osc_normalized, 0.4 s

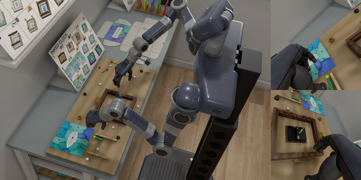R 442 -126 117, 0 1 -100, 56 83 1, 67, tips 15 6 125, 24 88 126, 6 88 126, -10 41 66, -21 39 59. L 470 205 120, 0 0 -100, -100 5 0, 36, tips 15 -11 124, 15 -82 125, 6 -43 74, -10 -40 66, -21 -39 60. Base. Camera 95 982 1330, 16 -65 -74, -95 -30 6

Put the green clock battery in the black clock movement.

[-0.043, -0.505, -0.022, -0.007, -0.006, -0.635, -0.39, 0.000, 0.000, 0.000, 0.000, 0.000, 0.000, 0.000, 0.000, 0.000, 0.000, 0.000, 0.000, 0.000, 0.000, 0.000, -0.099, 0.092, -0.210, -0.001, 0.000, -0.008, 0.24, 0.000, 0.000, 0.000, 0.000, 0.000, 0.000, 0.000, 0.000, 0.000, 0.000, 0.000, 0.000, 0.000, 0.000, 0.000, 0.000, 0.000, 0.000]
